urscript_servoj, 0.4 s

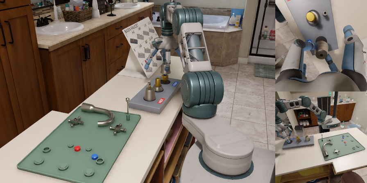R joints 51 11 40 60 0 80 5, 392 -556 120, 0 0 -100, 39 -92 0, 37, tips 0 -28 156, 97 0 156, 0 28 156, -97 0 156. Torso joints 586. Base. Camera 83 696 589, 31 -85 -43, -94 -34 -1
servoj([0.8828, 0.1992, 0.6980, 1.0434, 0.0052, 1.4027, 0.0875])
rq_move(196)
set_thumb([0.000, -0.028, 0.156])
set_index([0.097, 0.000, 0.156])
set_middle([0.000, 0.028, 0.156])
set_ring([-0.097, 0.000, 0.156])
set_torso([0.586])
set_base([0.000, 0.000, 0.0000])

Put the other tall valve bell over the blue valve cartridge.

servoj([0.8682, 0.2193, 0.7170, 1.1330, 0.0033, 1.2939, 0.0842])
rq_move(220)
set_thumb([0.000, -0.018, 0.152])
set_index([0.098, 0.000, 0.156])
set_middle([0.000, 0.011, 0.149])
set_base([0.000, 0.000, -0.0001])
